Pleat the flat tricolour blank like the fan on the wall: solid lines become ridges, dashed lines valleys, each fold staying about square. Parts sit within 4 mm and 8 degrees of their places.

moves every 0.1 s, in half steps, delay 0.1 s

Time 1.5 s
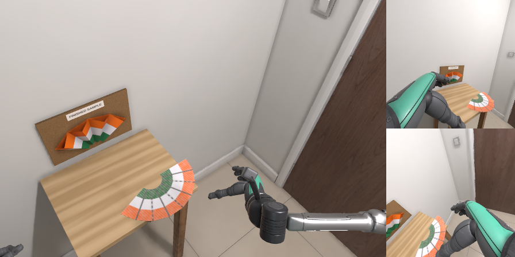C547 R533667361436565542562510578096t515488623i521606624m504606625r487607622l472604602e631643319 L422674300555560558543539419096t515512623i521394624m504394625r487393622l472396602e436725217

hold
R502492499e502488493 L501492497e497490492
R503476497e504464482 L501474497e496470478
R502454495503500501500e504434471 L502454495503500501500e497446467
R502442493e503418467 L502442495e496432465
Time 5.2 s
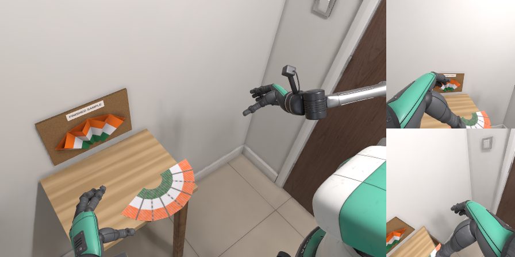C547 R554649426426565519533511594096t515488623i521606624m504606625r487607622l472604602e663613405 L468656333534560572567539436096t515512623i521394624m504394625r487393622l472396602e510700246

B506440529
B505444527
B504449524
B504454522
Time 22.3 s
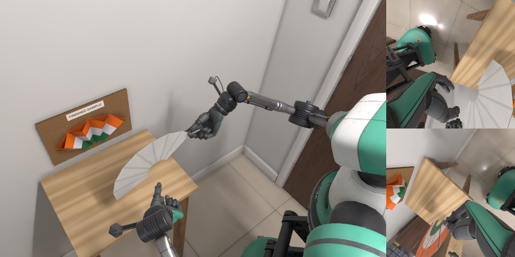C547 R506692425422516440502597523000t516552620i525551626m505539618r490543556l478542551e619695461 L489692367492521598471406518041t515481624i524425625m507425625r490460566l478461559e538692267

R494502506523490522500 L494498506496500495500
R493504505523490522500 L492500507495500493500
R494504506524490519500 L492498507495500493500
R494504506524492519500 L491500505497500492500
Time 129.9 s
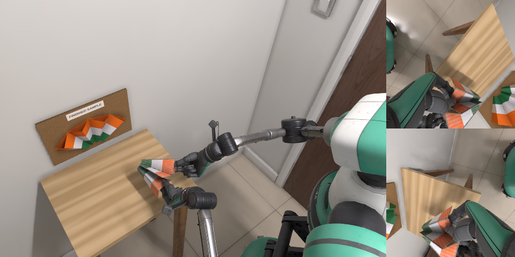C547 R496720410404519480515597522000t515542624i522554625m506551625r490543556l478542551e610705449 L489719392449515585508403523000t515458624i522447625m506449624r490457556l478458550e538700279

hold
Ri495490495
hold
hold
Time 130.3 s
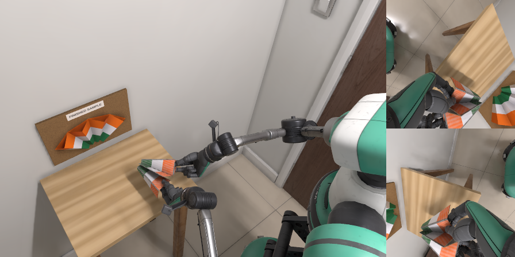C547 R496720410404519480515597522000t515542624i524553625m506551625r490543556l478542551e610705449 L489719392449515585508403523000t515458624i522447625m506449624r490457556l478458550e538700279

Ri497486494
Ri497484493
Lt501470484
Ri497486494
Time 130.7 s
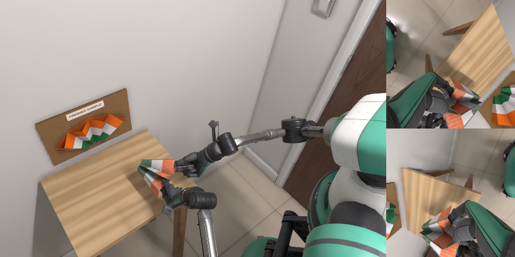C547 R496720410404519480515597522000t515542624i524553625m506551625r490543556l478542551e610705449 L489719392449515585508403523000t515458624i522447625m506449624r490457556l478458550e538700279

hold
hold
hold
hold
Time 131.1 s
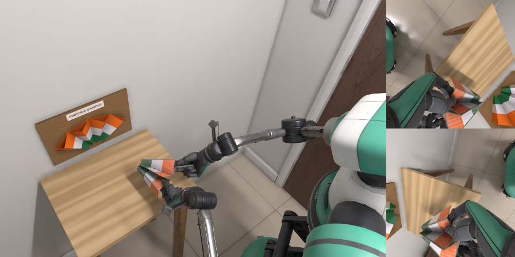C547 R496720410404519480515597522000t515542624i526553625m506551625r490543556l478542551e610705449 L489719392449515585508403523000t514458623i522447625m506449624r490457556l478458550e538700279

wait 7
Rt503533483m498481487
R500502500502500499500 L499500498498502501500
R500508506513496495500 L496508495488506509500
R500516513525490493500 L491516488478510516500
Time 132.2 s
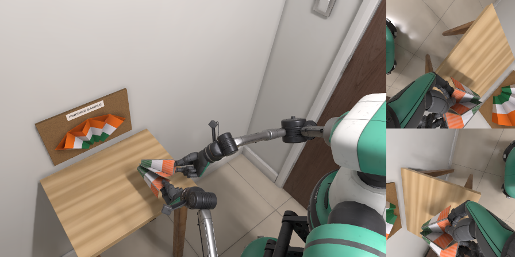C547 R496720410404520480515596523000t515541624i526553625m506551625r490543556l478542551e610705449 L489719392449516585509403523000t514458623i522447625m506449624r490457556l478458550e538700279

R502520516533486492500 L489520487471514521500
R502520516535486491500 L489520487470514522500
R502518516537488491500 L487518488470512522500
R501516515537488491500 L489516487470512522500
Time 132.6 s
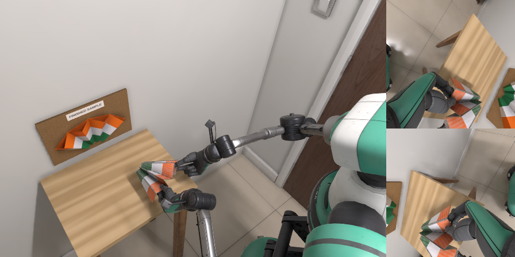C547 R496724413407530478517588545000t515541624i526553625m506551625r490543556l478542551e609702450 L487723390454525585525412540000t514458623i522447625m506449624r490457556l478458550e536698279

R501516515537488491500 L490514489470512522500
R500514513535490491500 L488514490470510522500
R500514513535490491500e484482502 L488514491470510522500
R500512511536490493500i495486493e479472508 L491512493471510521500
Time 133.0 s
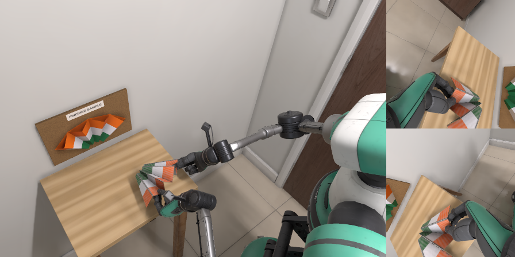C547 R497728416411541479518572567000t515541624i526553625m506551625r490543556l478542551e606700451 L485727387456536582541427554000t514458623i522447625m506449624r490457556l478458550e535696280

R500512511538490493500e474464510 L492510495471510521500e481474511
R499514509537492491500e470462507 L492510495470508524500e465448515
R499510509537492491500e469462503 L489508493470508524500e456426518
R498510507535492491500e470466500 L489508493470508522500e458422526
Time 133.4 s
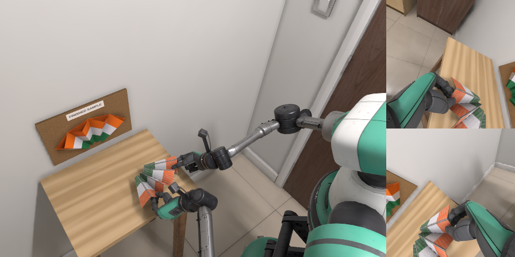C547 R497731419415550486516552584000t515541624i526552624m506551625r490543556l478542551e601693452 L483730386455545577556447564000t514458623i522447625m506449624r490457556l478458550e531691282

R498510507535492491500e469464496 L489508493471506521500e463428533
R498512505533492492500e468462495 L492510495473506520500e471438536
R499524509516496492500e476468498 L494522494485502505500e485468524
R501536508497502492500e487480500 L491536493495498493500e497496510
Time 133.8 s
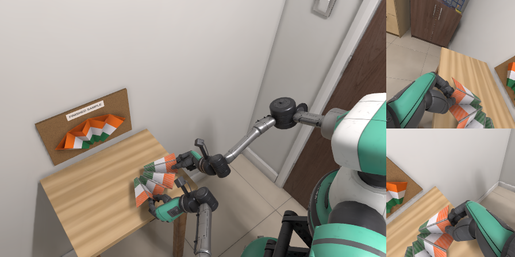C547 R496733421418557494513530594000t515541624i526552624m506551625r490543556l478542551e595686452 L481732385451552570565468569000t514458623i522447625m506449624r490457556l478458550e524677288

R500536511487504494500t504533482i494487494e494488502 L494538494503496486500e503508501
R501530508487504494500e498492501 L494532496503496486500
R501526508489504493500e501498502 L494524496503498486500
R500522506489502493500i495485493 L494522496502498489500
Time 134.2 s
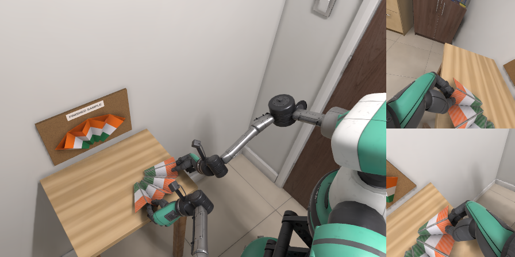C547 R496740422420560491517536592000t515542624i525553625m506552625r490543556l478542551e594683452 L480740384454555570560462570000t514458623i522448625m506448625r490457556l478458550e523677289

R499516504 L499514496
hold
hold
hold
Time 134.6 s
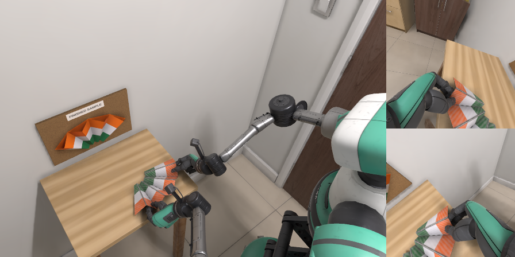C547 R496742423421561489518539590000t516542624i527553625m506551625r490543556l478542551e594683453 L479742383456556570558459570000t514458623i522448625m506448625r490457556l478458550e524678289

hold
R501502497t502525488i494487494m499485491 Lt501477490i498514494m499513493
Rt501509497i498496498m500495497 Lt500492497i500505498m500504498
R501500497t500499500i500501500m500501500 Lt500501500i500499500m501500500
R502500499t500499500i501501500m500501500 L499500498t500501500i500499500m501499500
R504498501t499498500i500501500m500501500 L501498496t500501500i500498500m500498500
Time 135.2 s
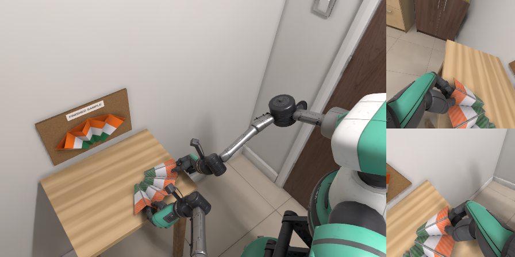C547 R496743423422561489518539590000t517541624i527554625m506553626r490543556l478542551e594683453 L479742383456557570558459570000t514460624i522447625m506447625r490457556l478458550e524678289

R507496502t499498500i500502500m500502500 L502496493t500502500i500498500
R513492502t499495499i500505499m500507499r500499501l500499501 L505494490t500506500i500494500m500493499r500501501l500501501
R520490503t499488500i499511500m500512500r500500503l501498504 L508490482t501512500i501489500m500488500r500501502l501503503
R532486507t499484500i500514500m500515500r500499504l500499503 L512484470t501516500i501485500m500484500r500502506l500501504
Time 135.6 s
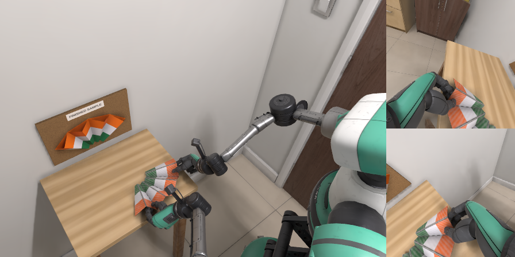C547 R498742423422561489518539590004t516537624i527557625m506556626r490543556l478542551e595683454 L480741382456557570558459570004t514463624i522443625m506444625r490457556l478458551e524677288

R542482510t499482500i499516500m500517500r500498507l501498505 L515476460t501518500i501483500m500483500r500501504l501502504
R547462513t500483500i499517500m500517499l500500503 L516458456t501519500i501482500m500483500r500501507l501501505
R548442515t500485500i498515500m500515500r500499505l500500503 L515436454t500515500i501486500m500486500r500501505
R542418515i498510500r500500502l500500502 L515412458r500501503l500499503
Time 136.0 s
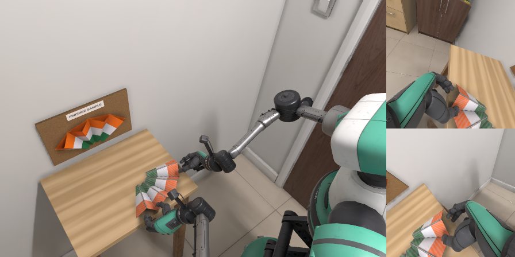C547 R505738425422561489518539590044t515517624i526576625m506576625r490540563l478540557e600681459 L482737375456557570558459570045t515483624i523423626m506423625r490459562l479461556e525675280

R536404512r500500502 L512400464r500500502l500500502
R529398511 L511396471r500500501
R523406511l501500501 L508406476i500499500
R513438506 L505440485
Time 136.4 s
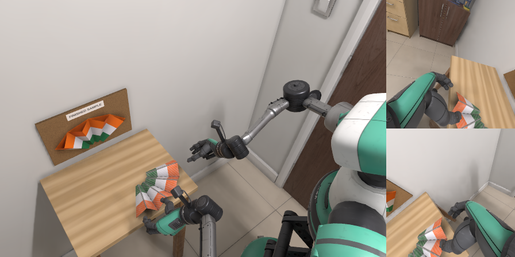C547 R513721428422561489518539590063t515508624i524586625m506585626r490540566l478540558e607674465 L485718367456556570558459570062t515492624i524415626m506415625r490460566l479461559e528667269

R505474502 L502476495
Rl500499501 L500498500501500497500
hold
hold
